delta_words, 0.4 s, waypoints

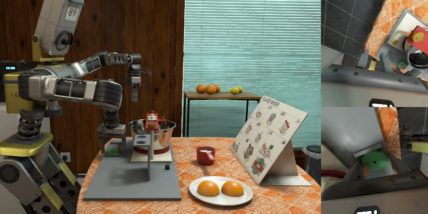R -205 441 1265, 2 99 14, -99 0 14, 86. L -135 253 1550, 0 100 0, 27 0 -96, 32. Base. Camera 1227, 0 19 98, 100 -1 0

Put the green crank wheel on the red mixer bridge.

R up 2 close 28 L right 0 B500500500
